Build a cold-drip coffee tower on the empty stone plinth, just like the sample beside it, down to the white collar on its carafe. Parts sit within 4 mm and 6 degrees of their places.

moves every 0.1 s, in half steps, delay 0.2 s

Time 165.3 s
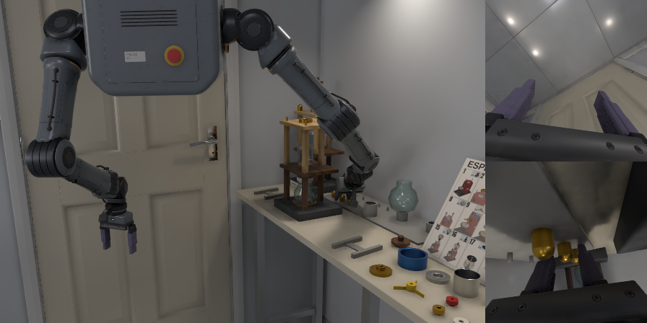C513 R587633668489564576401500486037e560544563 L388655601500600500407500537094e375558522

hold
hold
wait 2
R500482500
R500460500
R507438498
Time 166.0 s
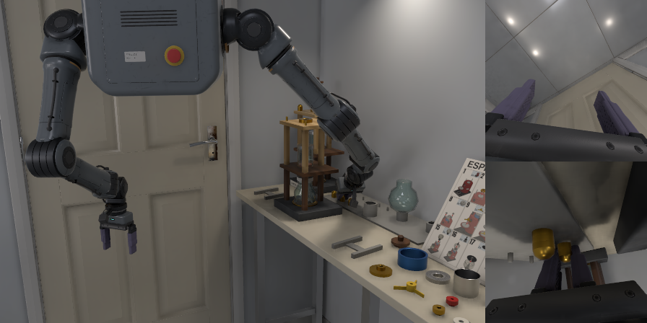C513 R587633668489564576401500486020e560544563 L388655601500600500407500537094e375558522

R510422495
R513410494
R515402493
R515398495
R513396494
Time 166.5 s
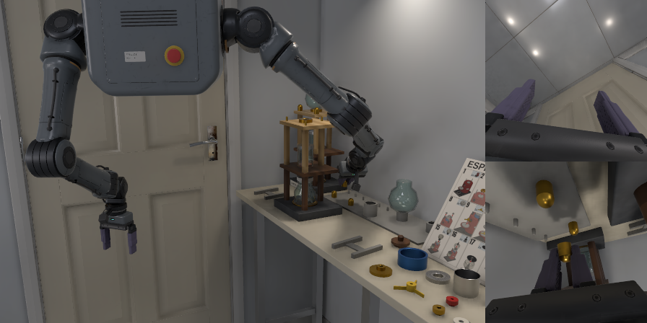C513 R589615667490565576401500487020e566538553 L388655601500600500407500537094e375558522

R510396495
R506396496
R500398496500504500500
R493398495500508500500
R481400493500512500500
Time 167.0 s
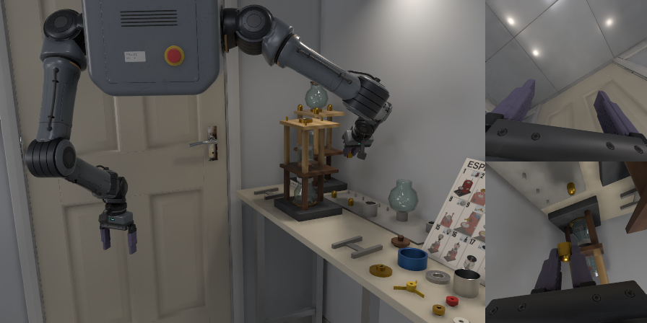C513 R592587665490565576401500487020e574526544 L388655601500600500407500537094e375558522

R471404491500514500500
R458412486500514500500
R445420481502516501500e494498476
R434430477502516501500
R427440472500514500500
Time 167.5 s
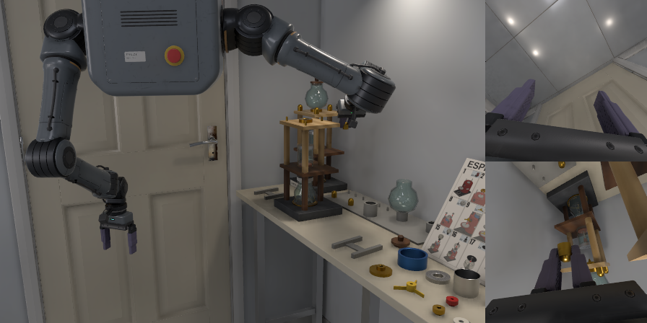C513 R586560662499565576400500498020e575522536 L388655601500600500407500537094e375558522

R430456471500512500500
R437472474499510502500
R455492483499506502500
R476506491
R491508496
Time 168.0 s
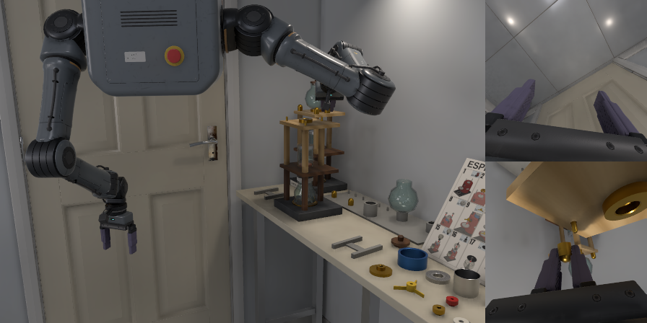C513 R567545655509564576401500511020e573522532 L388655601500600500407500537094e375558522

R496504499500500500500
hold
hold
hold
R500504500
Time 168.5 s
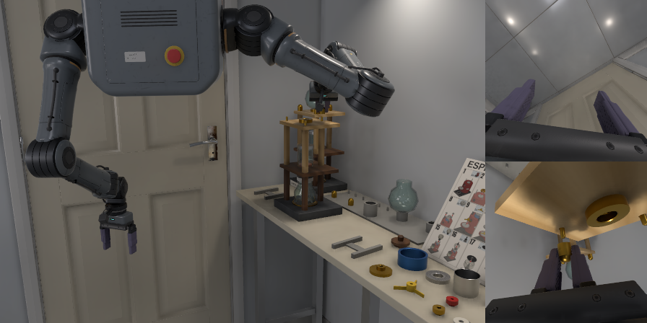C513 R564546654509564576401500512020e572523531 L388655601500600500407500537094e374558522

R501508503
R500510500
R500510500
R500510500
R500510500
R500510500
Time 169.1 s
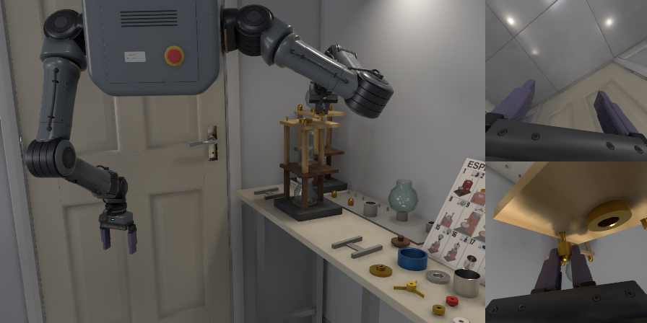C513 R564548654509565576401500512020e571524530 L388655601500600500407500537094e374558522

R500510500
R500510500
R500510500
R500510500
R500508500
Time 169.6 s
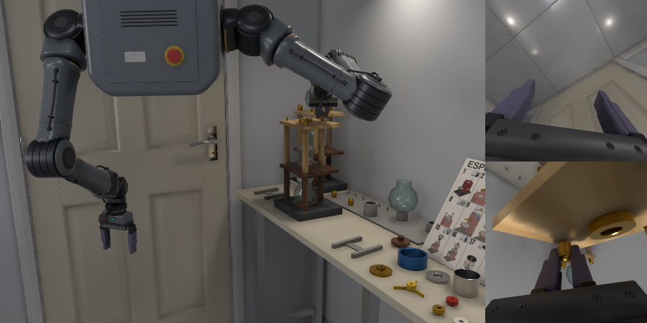C513 R564551654509565576401500512020e570525529 L388655601500600500407500537094e374558522

hold
R500502500
hold
hold
R500502500500500500513
Re501494496
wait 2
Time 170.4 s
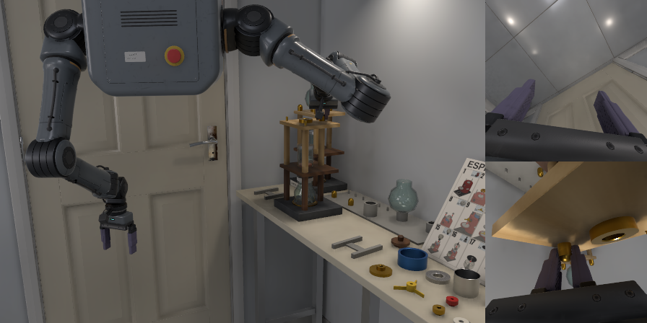C513 R564553654509564576401500512020e569526529 L388655601500600500407500537094e375558522

hold
R500500500
hold
hold
R498486484
R497474469
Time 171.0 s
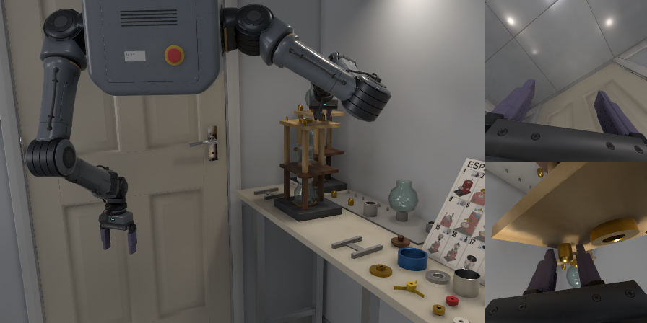C513 R564553654509564576401500512033e569526529 L388655601500600500407500537094e375557522

R496470460
R500468461
R511476472
R530488484
R558504494
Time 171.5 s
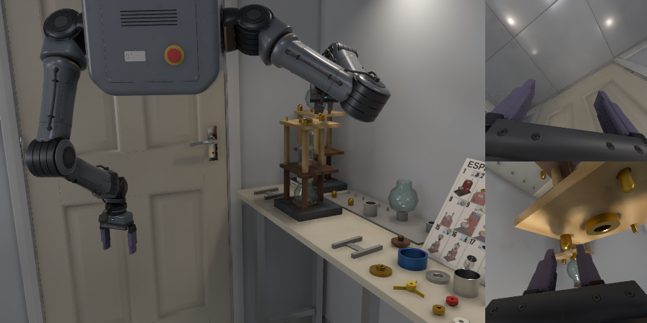C513 R564546645509564576401500512033e567525523 L388655601500600500407500537094e375557522

R579516500500500500504
R588530506
R588546506e499504502
R575564505e499504502
R561578502498498499500e498508506
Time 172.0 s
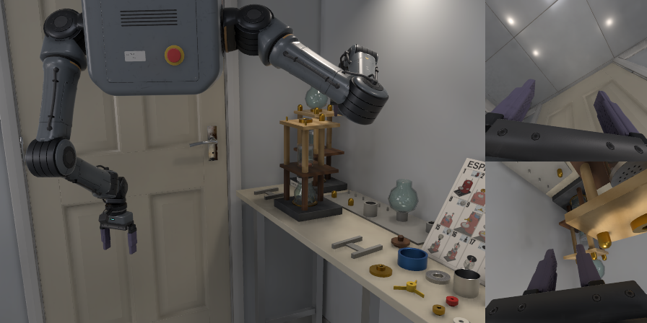C513 R582550645509564576401500512033e566526521 L388655601500600500407500537094e375557522

R544592502492490499500
R527600502487482499500
R516602504485476501500
R507606503483474500500
R502608505481472499500
